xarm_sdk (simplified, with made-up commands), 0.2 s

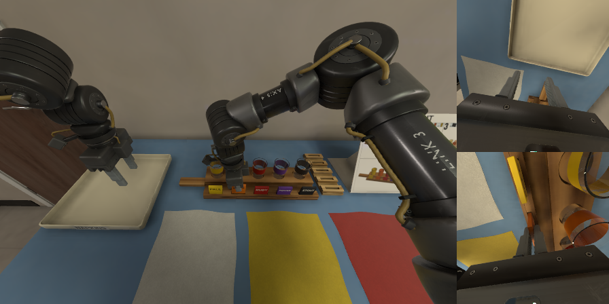R 448 -35 882, 0 -17 -99, 100 -1 0, 7. L 412 292 1001, 0 -1 -100, 100 -1 0, 51. Base. Head 0 43. Camera 133 0 1345, 73 0 -68, 0 -100 0
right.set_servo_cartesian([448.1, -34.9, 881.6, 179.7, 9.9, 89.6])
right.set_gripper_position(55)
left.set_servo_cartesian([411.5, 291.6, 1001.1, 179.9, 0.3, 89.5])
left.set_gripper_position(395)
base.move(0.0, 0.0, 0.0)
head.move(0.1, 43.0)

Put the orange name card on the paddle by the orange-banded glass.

right.set_servo_cartesian([448.2, -34.8, 876.5, 179.7, 9.9, 89.6])
right.set_gripper_position(35)
left.set_servo_cartesian([411.6, 291.3, 1001.2, 179.9, 0.3, 89.5])
head.move(-0.1, 43.0)
